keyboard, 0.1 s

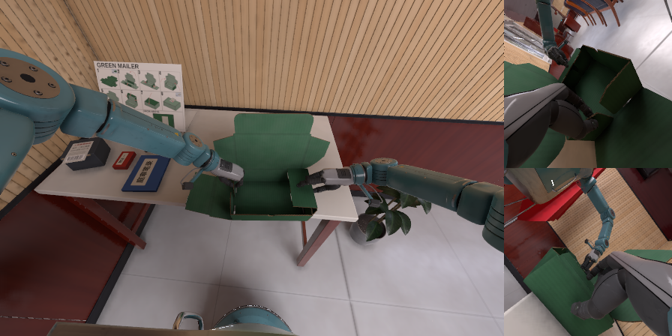R 185 503 352, -62 77 15, -78 -61 -10, 35, tips 15 13 124, 15 82 126, 6 43 74. L -63 521 380, 1 97 23, -100 0 3, 0, tips 18 -41 123, 20 -53 124, 7 -45 63. Base. Head 3 49. Camera 1358, 0 75 66, 100 0 0

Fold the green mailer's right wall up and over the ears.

R> a2 f1 j1 z3
